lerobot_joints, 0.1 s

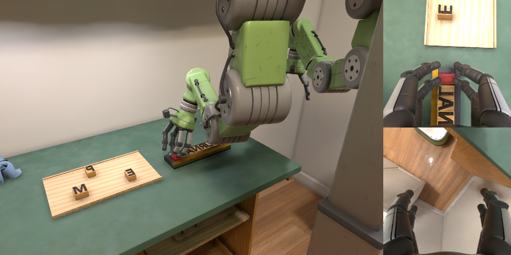R joints 31 -14 70 60 114 155 48, 433 -405 170, 0 1 -100, 82 57 0, 126, tips 18 -74 147, 18 74 147, -18 74 147, -18 -74 147. L joints -22 -7 45 61 104 136 -34, 468 147 56, 0 43 -90, 100 0 0, 25, tips 18 20 147, 18 -21 147, -18 -19 146, -18 19 147. Torso joints 767. Base. Camera -263 550 552, 75 -50 -44, -55 -83 0
{"right_j1.pos": 30.7, "right_j2.pos": -14.4, "right_j3.pos": 69.7, "right_j4.pos": 60.2, "right_j5.pos": 113.9, "right_j6.pos": 155.4, "right_j7.pos": 48.1, "right_grip.pos": 100, "right_thumb_x.pos": 18.4, "right_thumb_y.pos": -73.8, "right_thumb_z.pos": 146.7, "right_index_x.pos": 18.4, "right_index_y.pos": 73.7, "right_index_z.pos": 146.7, "right_middle_x.pos": -18.4, "right_middle_y.pos": 73.7, "right_middle_z.pos": 146.7, "right_ring_x.pos": -18.4, "right_ring_y.pos": -73.7, "right_ring_z.pos": 146.7, "left_j1.pos": -22.2, "left_j2.pos": -7.3, "left_j3.pos": 44.7, "left_j4.pos": 61.1, "left_j5.pos": 104.4, "left_j6.pos": 136.1, "left_j7.pos": -34.2, "left_grip.pos": 19, "left_thumb_x.pos": 18.4, "left_thumb_y.pos": 19.9, "left_thumb_z.pos": 146.6, "left_index_x.pos": 18.4, "left_index_y.pos": -20.7, "left_index_z.pos": 146.9, "left_middle_x.pos": -18.4, "left_middle_y.pos": -19.3, "left_middle_z.pos": 146.5, "left_ring_x.pos": -18.4, "left_ring_y.pos": 19.5, "left_ring_z.pos": 146.7, "t1.pos": 766.7, "forward.pos": 0.0, "left.pos": 0.0, "turn_left.pos": 0.0}

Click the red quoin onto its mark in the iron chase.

{"right_j1.pos": 30.7, "right_j2.pos": -14.4, "right_j3.pos": 69.6, "right_j4.pos": 60.2, "right_j5.pos": 113.9, "right_j6.pos": 155.4, "right_j7.pos": 48.1, "right_grip.pos": 100, "right_thumb_x.pos": 18.4, "right_thumb_y.pos": -73.8, "right_thumb_z.pos": 146.7, "right_index_x.pos": 18.4, "right_index_y.pos": 73.6, "right_index_z.pos": 146.7, "right_middle_x.pos": -18.4, "right_middle_y.pos": 73.6, "right_middle_z.pos": 146.7, "right_ring_x.pos": -18.4, "right_ring_y.pos": -73.6, "right_ring_z.pos": 146.7, "left_j1.pos": -21.8, "left_j2.pos": -7.5, "left_j3.pos": 45.0, "left_j4.pos": 61.3, "left_j5.pos": 104.5, "left_j6.pos": 136.5, "left_j7.pos": -34.4, "left_grip.pos": 7, "left_thumb_x.pos": 18.4, "left_thumb_y.pos": 8.9, "left_thumb_z.pos": 142.6, "left_index_x.pos": 18.4, "left_index_y.pos": -4.7, "left_index_z.pos": 140.9, "left_middle_x.pos": -18.4, "left_middle_y.pos": -4.3, "left_middle_z.pos": 140.5, "left_ring_x.pos": -18.4, "left_ring_y.pos": 3.5, "left_ring_z.pos": 140.7, "t1.pos": 766.7, "forward.pos": 0.0, "left.pos": 0.0, "turn_left.pos": 0.0}
